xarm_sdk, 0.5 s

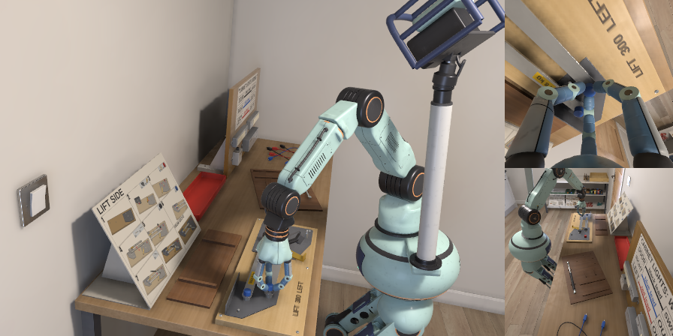R 326 420 59, 0 0 -100, -33 94 0, 14, tips 0 -15 146, 14 8 146, -13 8 146. Base. Camera 247 1396 784, 15 -91 -38, -98 -20 9
arm.set_servo_cartesian([326.5, 420.4, 58.7, 179.8, 0.0, -160.6])
arm.set_gripper_position(86)
arm.move_thumb(0.0, -14.7, 146.0)
arm.move_index(13.9, 7.8, 145.8)
arm.move_middle(-12.9, 7.6, 146.0)
base.move(0.0, 0.0, 0.0)

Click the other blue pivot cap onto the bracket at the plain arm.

arm.set_servo_cartesian([326.6, 420.4, 66.8, 179.8, 0.0, -160.6])
arm.set_gripper_position(1)
arm.move_thumb(0.0, -3.7, 140.6)
arm.move_index(0.2, -0.6, 138.2)
arm.move_middle(0.3, 0.6, 139.0)
base.move(-0.1, 0.0, 0.0)
